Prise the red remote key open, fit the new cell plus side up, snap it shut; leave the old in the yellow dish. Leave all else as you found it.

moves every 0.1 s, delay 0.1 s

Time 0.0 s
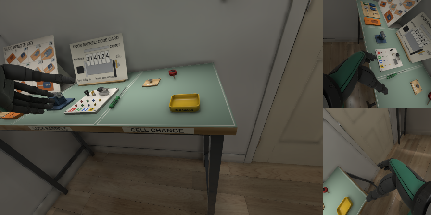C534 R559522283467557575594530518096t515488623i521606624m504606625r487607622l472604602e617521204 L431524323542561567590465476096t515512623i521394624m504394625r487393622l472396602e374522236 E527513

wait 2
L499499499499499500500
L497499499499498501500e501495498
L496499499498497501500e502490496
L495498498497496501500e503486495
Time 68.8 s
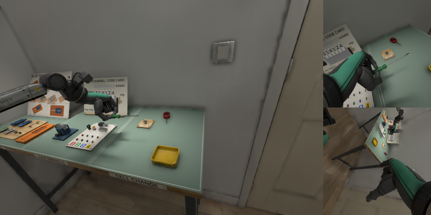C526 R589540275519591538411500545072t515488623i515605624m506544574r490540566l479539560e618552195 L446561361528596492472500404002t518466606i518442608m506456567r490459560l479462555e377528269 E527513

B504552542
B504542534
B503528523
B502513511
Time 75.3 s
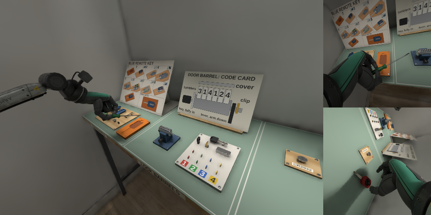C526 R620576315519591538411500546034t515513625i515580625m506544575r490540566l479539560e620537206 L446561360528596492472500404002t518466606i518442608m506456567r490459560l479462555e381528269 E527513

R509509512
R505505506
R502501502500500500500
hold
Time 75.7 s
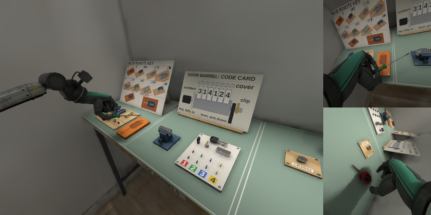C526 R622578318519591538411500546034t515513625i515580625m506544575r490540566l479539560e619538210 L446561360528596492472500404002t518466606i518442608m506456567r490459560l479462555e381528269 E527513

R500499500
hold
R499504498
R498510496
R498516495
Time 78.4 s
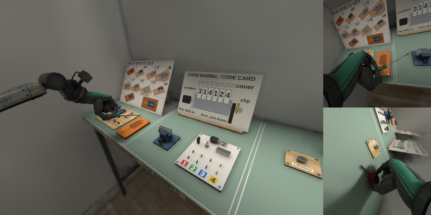C526 R621586316519591538411500546019t515522624i516569625m506544571r490540563l479539557e619541208 L446561360528596492472500404002t518466606i518442608m506456567r490459560l479462555e381528269 E527513

R500488500m500500497e500492501
R499478500m500500497r500500497l500500498
R499471499m500500497r500500497l500500498
R499469499
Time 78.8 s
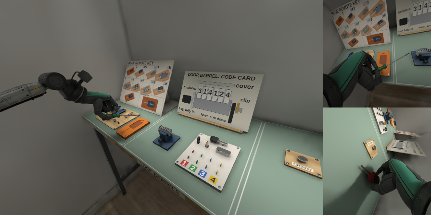C526 R620580316519591538411500546019t515522624i515569625m506544568r490540560l479540554e619538208 L446561360528596492472500404002t518466606i518442608m506456567r490459560l479462555e381528269 E527513

R500473499m500500497r500501498l500501498
R500482500
R500490500
Rt501522494m500501498r499501499l500501499
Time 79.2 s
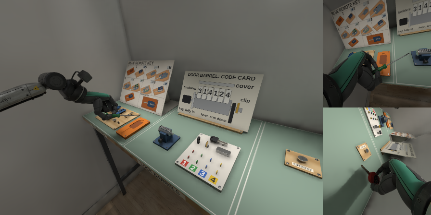C526 R621571316519591538411500546019t515522624i515569625m506544565r491541558l479541552e619535209 L446561360528596492472500404002t518466606i518442608m506456567r490459560l479462555e381528269 E527513

hold
hold
Rr500501499 B500500497
B500500487
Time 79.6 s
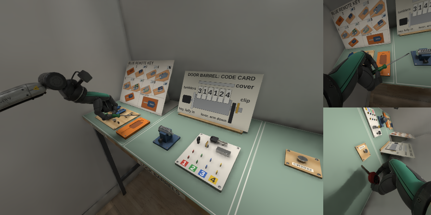C526 R621571315519591538411500546019t515522624i515569625m506545563r490541557l478541552e619535208 L446561360528596492472500404002t518466606i518442608m506456567r490459560l479462555e381528270 E527513

B500500472
B500499456
B501499443
B501499433
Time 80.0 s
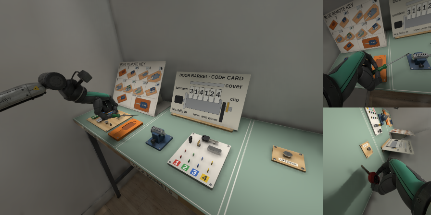C527 R621571315519591537411500546019t515522624i515569625m506545563r490542556l478541551e620535206 L446561360528596492472500404002t518466606i518442608m506456567r490459560l479462555e383528272 E527513

B500499426
B500499422
B500499421
B501499424
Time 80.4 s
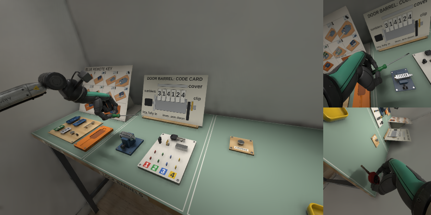C526 R621571315519591538411500546019t515522624i515569625m506545563r490542556l478541551e619535209 L446560360528596492472500404002t518466606i518442608m506456567r490459560l479462555e381528270 E527513

B500499430
B501499440
B500500452
B500500466
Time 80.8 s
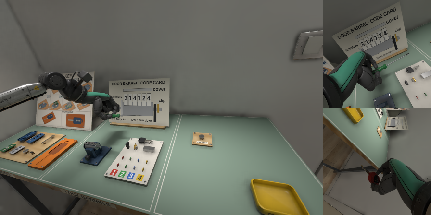C526 R620571315519591538411500546019t515522624i515569625m506545563r490542556l478541551e619535209 L446560360528596492472500404002t518466606i518442608m506456567r490459560l479462555e381528270 E527513

B500500482
hold
hold
hold
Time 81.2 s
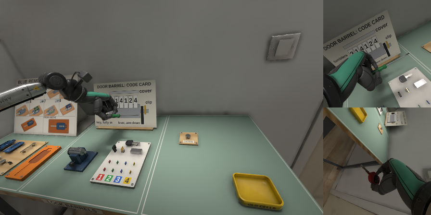C526 R620571316519591538411500546019t515522624i515569625m506545563r490542556l478541551e619535209 L446561360528596492472500404002t518466606i518442608m506456567r490459560l479462555e381528269 E527513

R500499500
hold
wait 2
E490503
E466512
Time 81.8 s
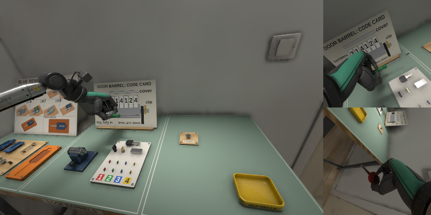C527 R619571317519591538410500544019t515522624i515569625m506545563r490542556l478541551e619535210 L444560360528596492473500404002t518466606i518442608m506456567r490459560l479462555e380528268 E526513

E431524
E399535
E379542
E378543
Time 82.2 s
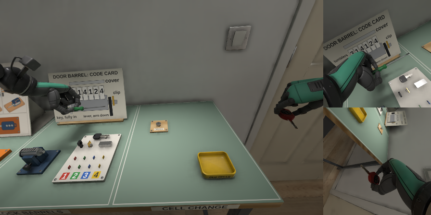C535 R586567350506591542401500515019t515522624i515569625m506545563r490542556l478541551e619532248 L406557336529596501504500400002t518466606i518442608m506456567r490459560l479462555e374525229 E508520

E396537
E429525
hold
hold
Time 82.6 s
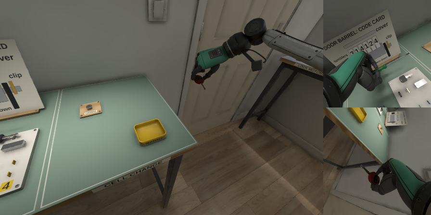C542 R538565372491591541402500480019t515522624i515569625m506545563r490542556l478541551e604529288 L374554298527596511538500408002t518466606i518442608m506456567r490459560l479462555e380522186 E487527

hold
hold
hold
Rt500521494i504478493r500501499
hold
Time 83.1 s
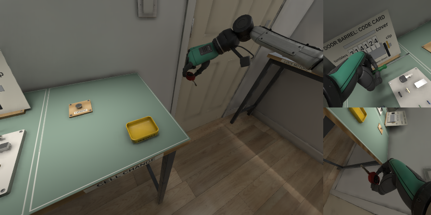C542 R535564373491591541402500478019t515522624i515569625m506545563r490542556l478541551e603529290 L372554295527596512540500408002t518466606i518442608m506456567r490459560l479462555e381522184 E486527

Le502493498
Le504484498
Le506477499
Rt503521494 Le508473499
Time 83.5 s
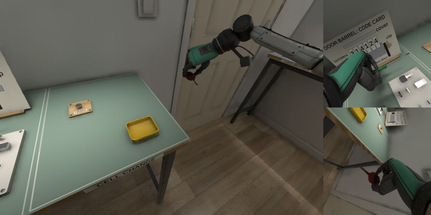C542 R535564373491591541402500478019t513523624i516569625m506545563r490543556l478541551e603529290 L372554295527596512540500408002t518466606i518442608m506456567r490459560l479462555e382517184 E486527

Le510470500
Rt504521495 Le511469502
Le513468504
Le514468505
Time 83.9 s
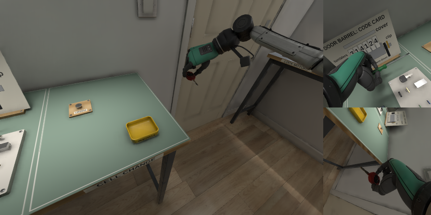C542 R535564373491591541402500478019t513522624i516569625m506545563r490543556l478541551e603529290 L372554295527596512540500408002t518466606i518442608m506456567r490459560l479462555e386504184 E486527

Le512475505
hold
hold
hold
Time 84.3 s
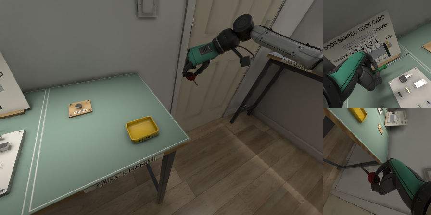C542 R535564373491591541402500478020t514522624i516568625m506545563r490543556l478541551e603529290 L372554295527596512540500408002t518466606i518442608m506456567r490459560l479462555e389498186 E486527

R499499499500499500500t504522494 L501499501
R493501495500495500500 L508501505500502500500e496504503
R486504490500489500500 L516503511500504501500e492510506
R477507484500482500500 L524505518500506501500e488516511
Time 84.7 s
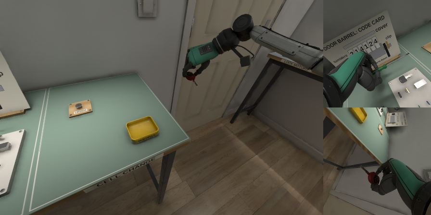C542 R534565372489591541403500474020t516522624i516569625m506545563r490543556l478541551e602529290 L374555297527596511538500408002t518466606i518442608m506456567r490459560l479462555e388500187 E486527

R470508480500476500500 L530506523500507501500e488515517
R464509477500472500500 L537507529500508501500
R461510475500469500500 L542508532500509502500
R460511474500468500500 L544508533500509502500
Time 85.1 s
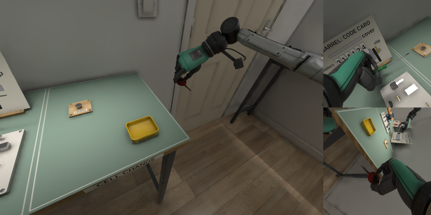C542 R521568363476591535418500443020t516522624i516569625m506545563r490543556l478541551e595532296 L387557306526596508529500404002t518466606i518442608m506456567r490459560l479462555e384503196 E486527

R459511474500468500500e467503517 L544508533501510502500
R459511474500469499500e464501516 L544508533501510502500
R461511474500469499500e461502515 L544508533500510502500
R467513479500473500500e463505512 L545508533500510501500
